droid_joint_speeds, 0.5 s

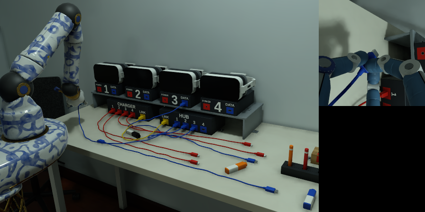R joints 5 45 24 134 -23 -47 42, 508 246 106, 60 60 -53, 80 -41 44, 5, tips 0 -14 145, -1 0 137, -12 10 146. Torso joints 573. Base. Camera -526 -1036 612, 76 56 -33, 58 -81 -6

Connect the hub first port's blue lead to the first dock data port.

[-0.29, -0.07, -0.07, 0.00, 0.91, -0.22, 0.00, 1.00, 0.000, 0.000, 0.000, 0.000, 0.000, 0.000, -0.002, -0.003, 0.000, -0.001, 0.000, 0.000, 0.000]
